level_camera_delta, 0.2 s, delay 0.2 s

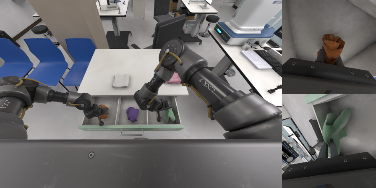R 197 621 273, 65 74 18, -75 66 0, 9. L -299 726 279, -5 95 32, -99 0 -17, 21. Base. Camera 1435, 0 85 53, 100 0 0

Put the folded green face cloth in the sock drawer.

R499500501500500498496 L500501500500500500497
